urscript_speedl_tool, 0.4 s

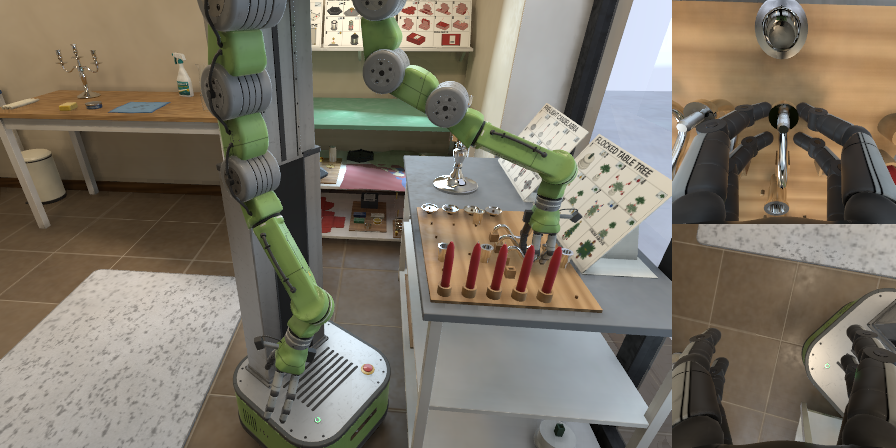R -149 809 638, -38 92 -13, -14 8 99, 126, tips 18 -74 147, 18 74 147, -18 74 147, -18 -74 147. L 531 617 913, 0 100 0, -11 0 -99, 23, tips 19 19 146, 18 -20 146, -18 -19 147, -18 19 147. Base. Camera 1379, 0 49 87, 100 1 0

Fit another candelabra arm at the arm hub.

speedl(in_tool([0.000, 0.000, 0.000, 0.00, 0.00, 0.00]), a=5) # right
rq_move(0) # right
set_thumb([0.000, 0.000, 0.000]) # right
set_index([0.000, 0.000, 0.000]) # right
set_middle([0.000, 0.000, 0.000]) # right
set_ring([0.000, 0.000, 0.000]) # right
speedl(in_tool([0.000, 0.000, 0.010, 0.00, 0.00, 0.00]), a=5) # left
rq_move(231) # left
set_thumb([0.000, -0.012, 0.001]) # left
set_index([0.000, 0.011, 0.001]) # left
set_middle([0.000, 0.013, 0.000]) # left
set_ring([0.000, -0.015, 0.000]) # left
set_base([0.000, 0.000, 0.000])
